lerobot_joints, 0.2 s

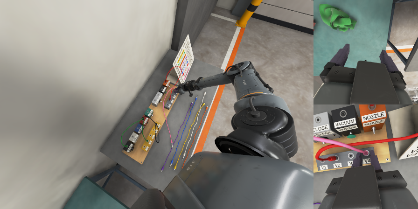R joints 36 65 -99 68 3 6 79, 420 -525 77, 51 15 -85, 28 -96 0, 28. L joints -2 3 67 102 13 -105 -79, 166 627 223, 0 0 -100, 0 -100 0, 94. Torso joints 727. Base. Head -45 68. Camera 200 -40 974, 26 -26 -93, -71 -71 0
{"right_j1.pos": 36.4, "right_j2.pos": 65.2, "right_j3.pos": -98.8, "right_j4.pos": 67.8, "right_j5.pos": 2.9, "right_j6.pos": 6.1, "right_j7.pos": 79.5, "right_grip.pos": 29, "left_j1.pos": -2.1, "left_j2.pos": 3.2, "left_j3.pos": 66.9, "left_j4.pos": 102.1, "left_j5.pos": 12.9, "left_j6.pos": -104.5, "left_j7.pos": -79.4, "left_grip.pos": 100, "t1.pos": 726.9, "forward.pos": 0.0, "left.pos": 0.0, "turn_left.pos": 0.0, "pan.pos": -45.0, "tilt.pos": 68.4}

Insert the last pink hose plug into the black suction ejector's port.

{"right_j1.pos": 38.9, "right_j2.pos": 71.7, "right_j3.pos": -100.9, "right_j4.pos": 76.8, "right_j5.pos": 2.5, "right_j6.pos": 3.6, "right_j7.pos": 79.4, "right_grip.pos": 29, "left_j1.pos": -2.1, "left_j2.pos": 3.1, "left_j3.pos": 66.9, "left_j4.pos": 101.9, "left_j5.pos": 12.9, "left_j6.pos": -104.3, "left_j7.pos": -79.5, "left_grip.pos": 100, "t1.pos": 728.1, "forward.pos": -0.2, "left.pos": 0.0, "turn_left.pos": 0.0, "pan.pos": -45.0, "tilt.pos": 68.4}
